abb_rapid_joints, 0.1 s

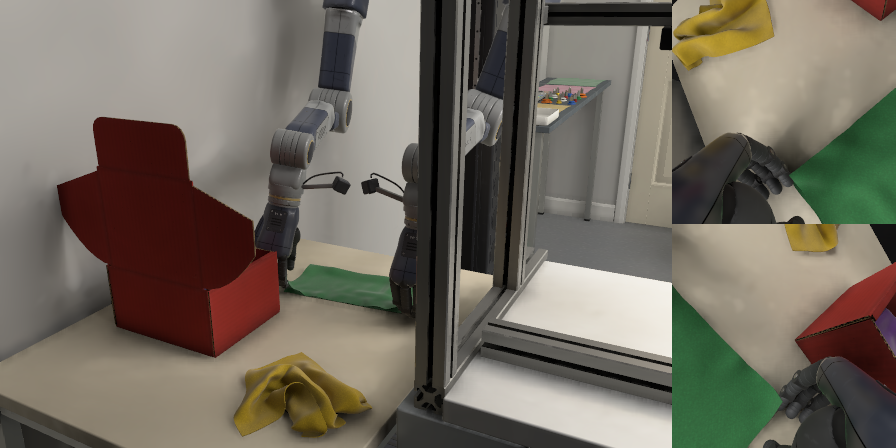R joints -2 23 -18 61 -2 -70 5, 496 -130 29, -35 -21 -91, 91 17 -39, 29, tips 15 25 124, 21 69 125, 4 69 125, -12 70 122, -27 72 109. L joints -37 26 44 62 -18 -72 -1, 479 128 29, -45 0 -89, -89 -1 45, 30, tips 15 -24 124, 21 -69 125, 4 -69 125, -12 -70 122, -28 -71 109. Torso joints 742. Base. Camera 1452 559 549, -81 -49 -34, -51 86 -3
T_ROB_R: MoveAbsJ [-1.7,23.3,-18.1,61.3,-1.8,-70.1,5.0], vmax, fine, tool0;
T_ROB_R: g_MoveTo 29.2;
T_ROB_R: Set_thumb [14.9,24.7,124.5];
T_ROB_R: Set_index [21.3,68.8,125.3];
T_ROB_R: Set_middle [3.9,69.1,125.3];
T_ROB_R: Set_ring [-12.4,70.1,121.5];
T_ROB_R: Set_little [-27.4,71.9,109.5];
T_ROB_L: MoveAbsJ [-36.8,26.3,44.1,62.5,-18.0,-72.0,-1.5], vmax, fine, tool0;
T_ROB_L: g_MoveTo 29.8;
T_ROB_L: Set_thumb [14.9,-24.4,124.2];
T_ROB_L: Set_index [21.1,-68.8,125.2];
T_ROB_L: Set_middle [4.0,-69.5,125.4];
T_ROB_L: Set_ring [-12.3,-70.0,121.7];
T_ROB_L: Set_little [-27.7,-71.3,109.4];
Set_torso [741.5];
Set_base [0.0,0.0,0.0];

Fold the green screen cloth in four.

T_ROB_R: MoveAbsJ [0.6,19.6,-17.3,68.0,-0.9,-69.9,2.6], vmax, fine, tool0;
T_ROB_R: g_MoveTo 33.6;
T_ROB_R: Set_thumb [14.9,22.8,124.5];
T_ROB_R: Set_index [21.3,70.7,125.3];
T_ROB_R: Set_middle [3.9,71.1,125.3];
T_ROB_R: Set_ring [-12.4,71.6,121.5];
T_ROB_R: Set_little [-27.4,73.5,109.5];
T_ROB_L: MoveAbsJ [-39.5,22.8,44.3,68.7,-15.3,-72.0,-1.8], vmax, fine, tool0;
T_ROB_L: g_MoveTo 32.9;
T_ROB_L: Set_thumb [14.9,-22.3,124.2];
T_ROB_L: Set_index [21.1,-70.7,125.2];
T_ROB_L: Set_middle [3.9,-71.0,125.4];
T_ROB_L: Set_ring [-12.3,-71.5,121.7];
T_ROB_L: Set_little [-27.7,-73.3,109.4];
Set_base [-0.2,0.0,0.0];
